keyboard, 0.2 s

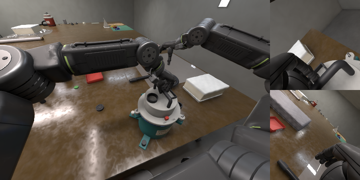R 158 216 497, -14 97 22, -50 -26 82, 81, tips 13 -10 103, 18 89 104, 3 90 105, -11 90 102, -24 88 86. L 123 274 285, -1 100 3, -97 0 -23, 4, tips 14 -29 104, 19 -47 106, 1 -45 106, -10 -48 102, -23 -44 91. Base. Head -20 43. Camera 569, 0 68 73, 100 0 0

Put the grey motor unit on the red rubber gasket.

L> z2 thumb 0 2 -1 index -1 -3 0 middle -1 -3 0 ring 0 -2 0 little -1 -1 0
